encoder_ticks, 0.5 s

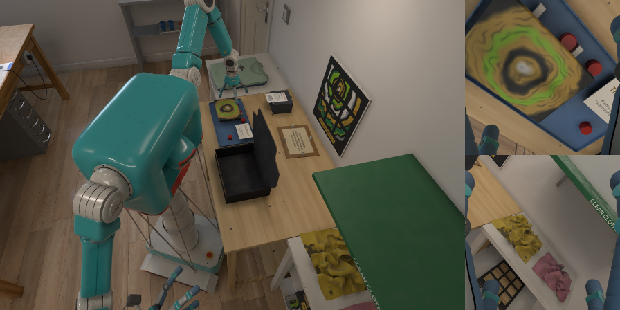R joints 0 38 49 117 -63 87 -126, 338 -414 385, 57 82 -10, 82 -58 -5, 126, tips 0 -73 123, 72 0 123, 0 72 123, -72 0 123. L joints 16 131 -81 124 -75 20 22, 129 601 140, 4 5 -100, 88 48 6, 126, tips 0 73 123, 95 0 110, 0 -73 123, -95 0 110. Torso joints 515. Base. Camera 453 -502 1058, -18 59 -78, 96 29 0
2049,2475,2611,3382,1330,3039,612,126,0,-73,123,72,0,123,0,72,123,-72,0,123,2227,3537,1127,3464,1196,2277,2304,126,0,73,123,95,0,110,0,-73,123,-95,0,110,515,0,0,2048

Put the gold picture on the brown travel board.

2048,2474,2611,3382,1330,3039,612,126,0,-73,123,72,0,123,0,72,123,-72,0,123,2288,3548,1038,3428,1374,2318,2097,126,0,73,123,97,0,109,0,-73,123,-97,0,109,516,0,0,2048
